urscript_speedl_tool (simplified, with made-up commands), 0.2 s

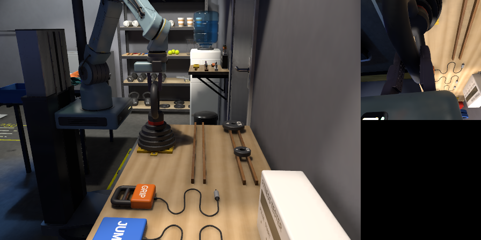R -79 201 987, -1 100 0, 100 1 1, 22. Base. Camera 424, 0 31 95, 100 1 0

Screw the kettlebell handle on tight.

speedl(in_tool([-0.008, 0.002, -0.002, 0.00, 0.00, 0.69]), a=5)
rq_move(255)
set_base([0.000, 0.000, 0.00])
